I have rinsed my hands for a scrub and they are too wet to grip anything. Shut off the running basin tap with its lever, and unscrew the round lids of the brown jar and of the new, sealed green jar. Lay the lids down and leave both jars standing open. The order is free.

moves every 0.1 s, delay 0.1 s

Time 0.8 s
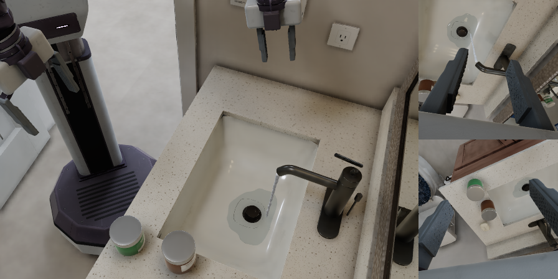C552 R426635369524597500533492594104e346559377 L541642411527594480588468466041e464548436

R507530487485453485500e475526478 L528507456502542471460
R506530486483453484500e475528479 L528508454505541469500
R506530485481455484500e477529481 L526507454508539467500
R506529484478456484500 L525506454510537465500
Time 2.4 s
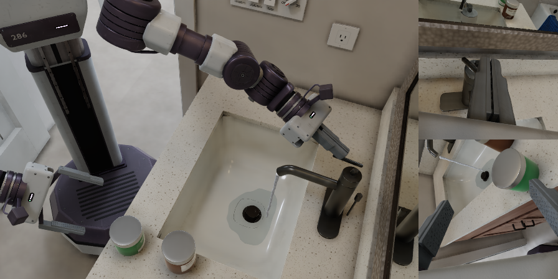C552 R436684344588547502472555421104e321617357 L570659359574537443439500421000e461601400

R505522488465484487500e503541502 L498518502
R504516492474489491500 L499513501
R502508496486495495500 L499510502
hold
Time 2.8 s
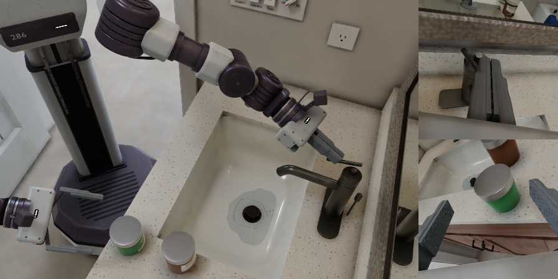C552 R437691340594535502493523403104e322629358 L569662359574536443439501421000e460603400

R502500501499500500500
hold
hold
hold
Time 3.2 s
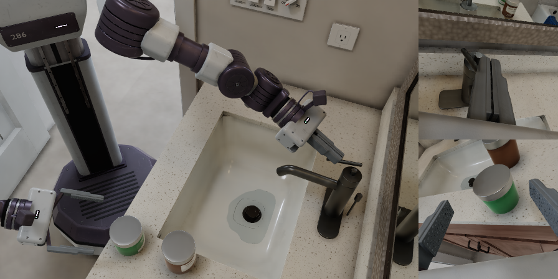C552 R438691340594535502494522403104e322629358 L569662359574536443439501421000e460604400

hold
R502499501
hold
hold
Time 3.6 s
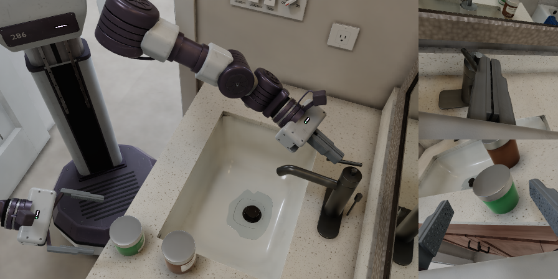C552 R438691340594535502493523403104e322629358 L569662359574536443439501421000e460604400

R501499500500500500488 L499509503501500503540
L497505504501500503540
R501500501499500500500 L495499506502500502540
R500500501498499499500 L491492510507502500540
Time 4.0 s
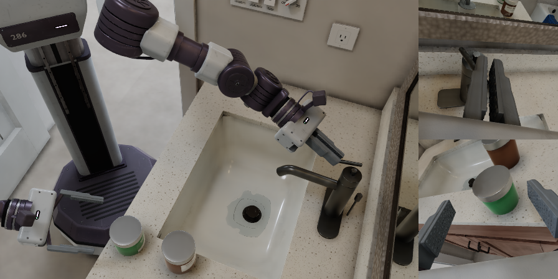C552 R438691339594535502493522403092e322629358 L568661358573537442438501422013e459602400

R500499502497499499500 L485487514514505498540
R499499503497499499500 L477488513524511494540
R499499503497499499500 L472496510534517491540e480495497
R499501500497499500500 L469504507541523490540e484499497
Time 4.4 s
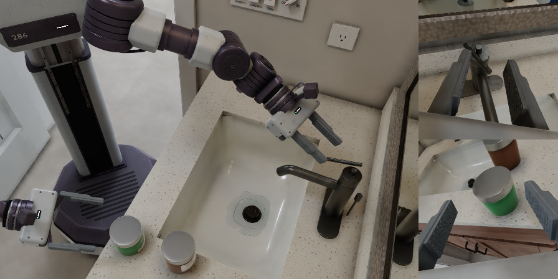C552 R438691340594533502495519402092e322630358 L560658363569548446429529435052e451599399

R500501499497499500500 L469507506543527490540e486500498
R500501500497499499500 L469509508542530491500e490503498
R499501502497499499500 L468509509540532492500e493501499
R499500502496499499500 L467507510539535493500e496501499
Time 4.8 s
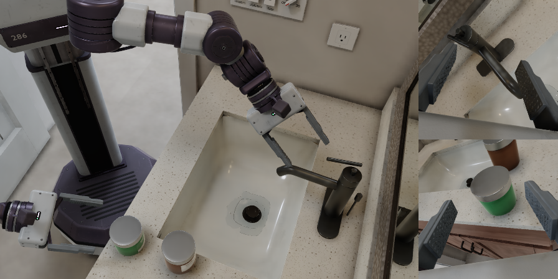C552 R438692339594533502497514401092e322630358 L547662366558568455422563495088e446599398

R499499502497499500500 L467507509537537494500e498499500
R500500501497499500500 L467508510535539496500
R500500501497499499500 L467508509533540497500
R500501501497499499500 L467508510532542499500
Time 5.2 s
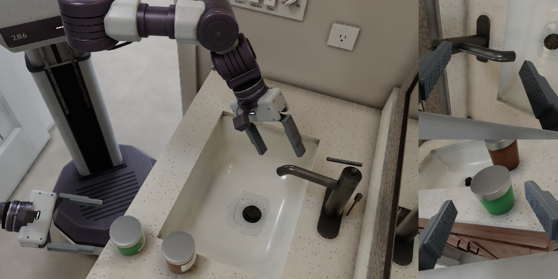C552 R438692339595532502498510400092e322630358 L534665369543584467444554563092e444599398

R499501501497499499500 L467508510529543501500e505485504
R500500501497499499500 L467507511527545502500e508471508
R500499501497499500500 L467506510524546504500e509468510
R500499501497499500500 L467507510522546506500e511474510
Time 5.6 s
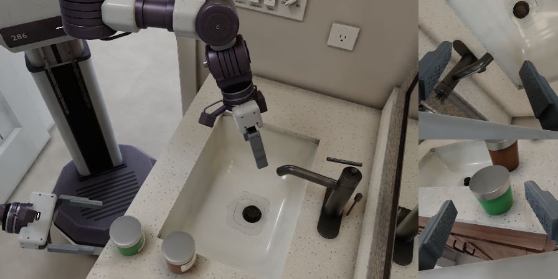C552 R438693339595532502500506400092e322631358 L521669373525595481497520598092e445590400

R500500500496499499500 L467506510519547507500e513479509
R500501501497499499500 L468506510516546509500e513486508
R499501501497499500500 L471505509514543509500e514491506
L477504507510533508500e513494505
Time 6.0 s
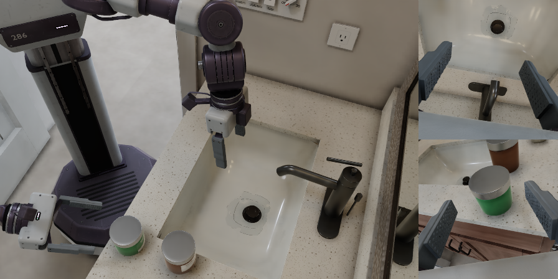C552 R438693339595531502502501400092e323631358 L508671376506600495558500582092e449583403

L485502505505522506500e511495504
R500499501499500499500 L492501504502511504500e508498503
hold
hold
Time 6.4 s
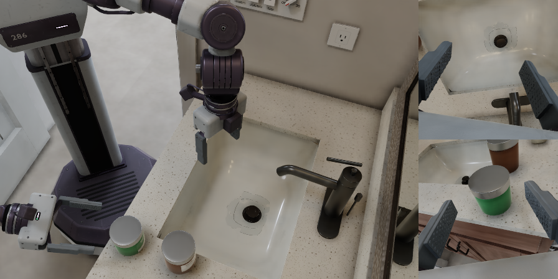C552 R438693339595530502502500400092e323632358 L504672378500600500573500568092e451581404

L500500501500500500500
hold
hold
L499499503
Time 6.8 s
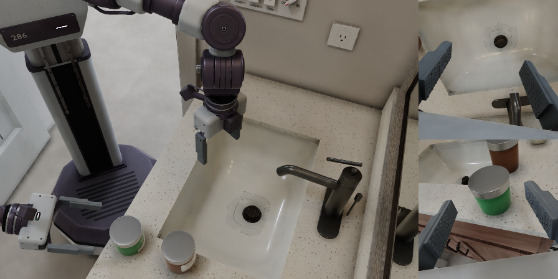C552 R438693339595530502502500400092e323632358 L504672377500600500573500568092e451581404

R499499502
hold
hold
hold
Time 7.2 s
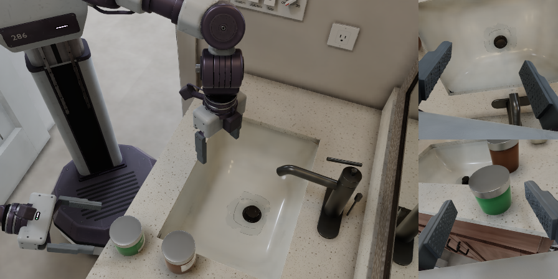C552 R437693339595530502502500400092e322632358 L503672378500600500573500568092e451581404

R504503501500500500493
R510508501
R518515502500500501500
R524520502
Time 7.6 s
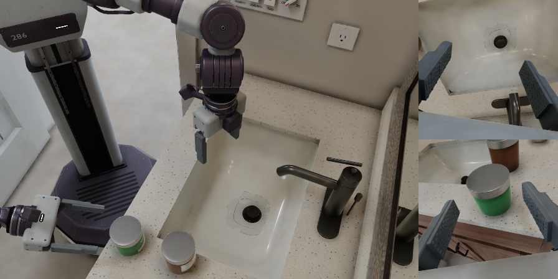C552 R441696339595531502502500400085e327635358 L503672378500600500573500568092e451581404

R527523502
R527522501
R524517502 L500499502
R519512502
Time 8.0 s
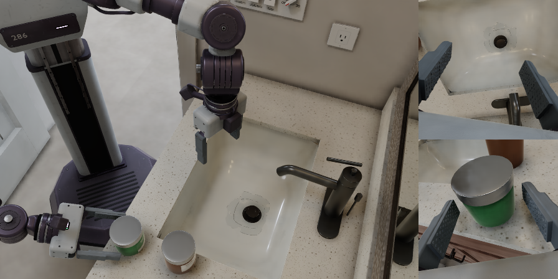C552 R452705339595531502502500400085e338643359 L504672378500600500573500568092e451581404

R513507502
R508504502
R504501501
hold
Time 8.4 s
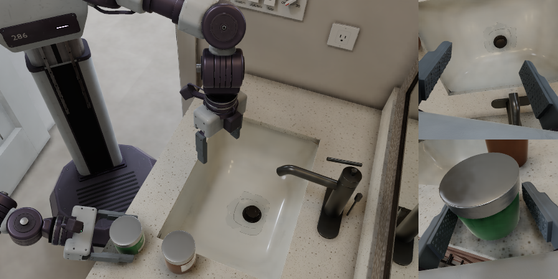C552 R456708339595531502502500400085e343646360 L504672378500600500573500568092e451581404

hold
hold
R500499501500500500460
R501499501500500500460
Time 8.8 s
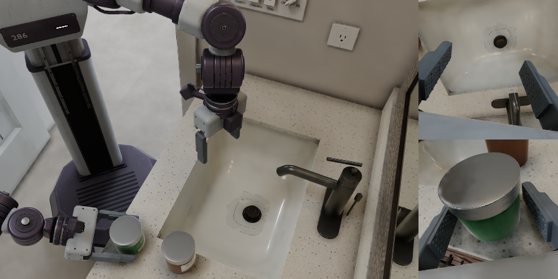C552 R457708339595531502502500400083e343646360 L504672378500600500573500568092e451581404

R501499501500500500460
R500499501500500500460
R500499501500500500460
R500499501500500500490
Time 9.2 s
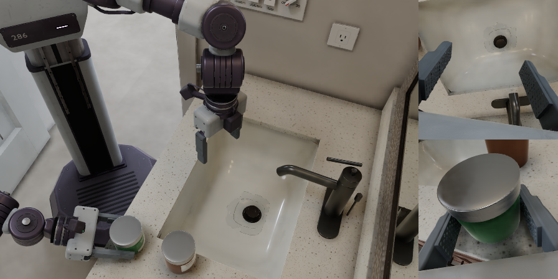C552 R457708339595531502502500400069e343646360 L504672378500600500573500568092e451581404

R501496502500500500490
R503492504500500500490
R510486509500499500500
R517483515499497500500
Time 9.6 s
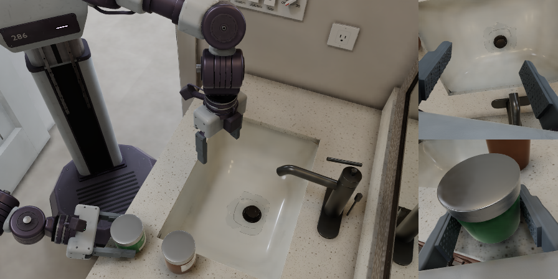C552 R459706340595531502502500400068e344644360 L504672378500600500573500568092e451581404

R526484522499496501500
R533487527500495501500
R536488530500494500500e534495504
R536489530500494500500
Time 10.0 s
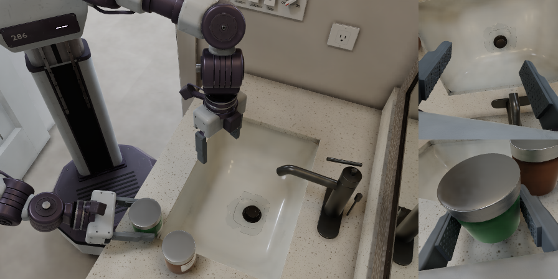C552 R472701350594532509510500400068e354641360 L504672378500600500573500568092e451581404

R535489529500495500500
R534489529500495500500
R534489529500495500500
R534488528500495500500
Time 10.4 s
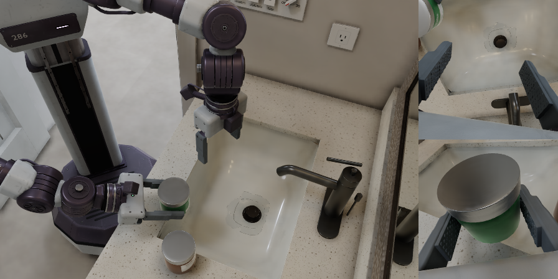C552 R487697362593533516517500401068e367639363 L504672378500600500573500568092e451581404

R534489529500495499500
R535488530500494499500 L499501501
R533489529500494499500 L499506501
R530489526500495499500 L498511501
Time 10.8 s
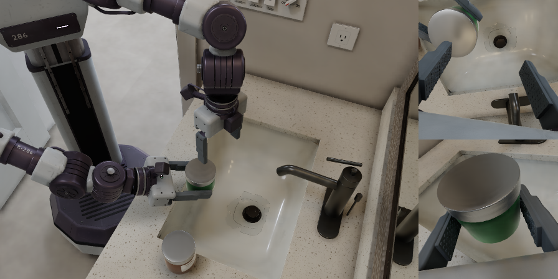C552 R502692373592532524525500403068e380639369 L504673378500600500573500568092e451582404

R522492519 L498516501
R514493513500498500500 L498519500
R505496506 L498516500
L498512500
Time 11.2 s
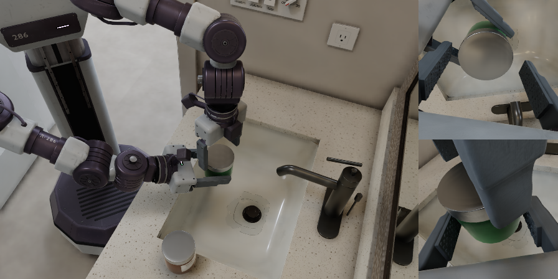C552 R510691379591532527529501404068e387639373 L504681378500600500573500568092e452586402

R498498501500500499500 L498505500
hold
hold
hold
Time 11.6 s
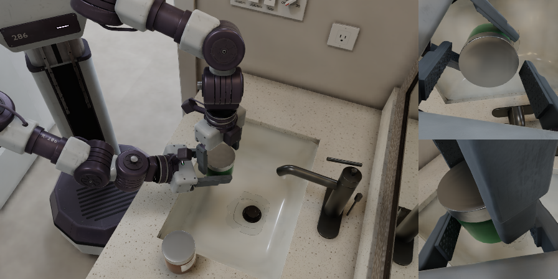C552 R509691379591531527529500404068e387640373 L504682377500600500573500568092e452587402

hold
R497498501 L498498501
L497498501
R497497500
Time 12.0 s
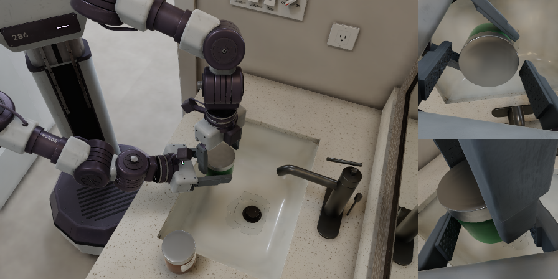C552 R509691379591531527529500404068e387640373 L504682378500600500573500568092e451587402

hold
hold
hold
L499500501501500500460
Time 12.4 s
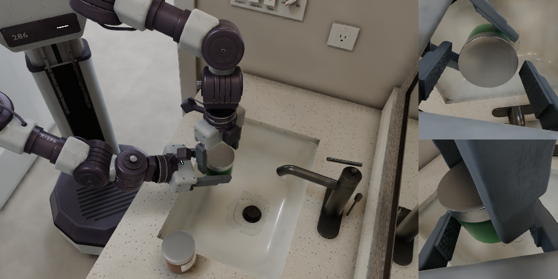C552 R509690379591531527529500404068e387639373 L504682378500600500573500568092e451587402

L500501501501500500460
L500501500500500500460
L499500501500500500460
L498499501500500500460
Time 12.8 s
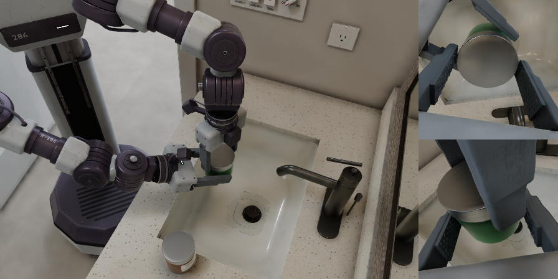C552 R509690379591531527529500404068e387639373 L504683377500600501573500568071e452588402

L498499501500499500490
L498499501500494500490
L498499501500487500490
L499499501500475500500
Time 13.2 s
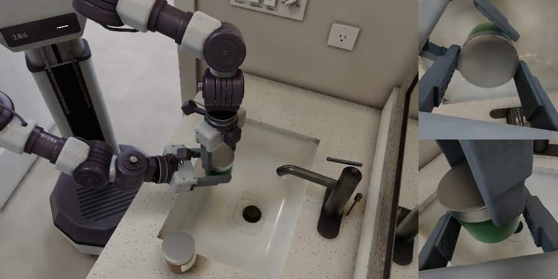C552 R509690379590532529530500405068e387639373 L504683377499600501568500573070e452588402

R498498501500503499500 L499498502500464499500e506493504
L499498502500453499500
R498498501 L498498501500446499500
L498498501500442500500e510489507
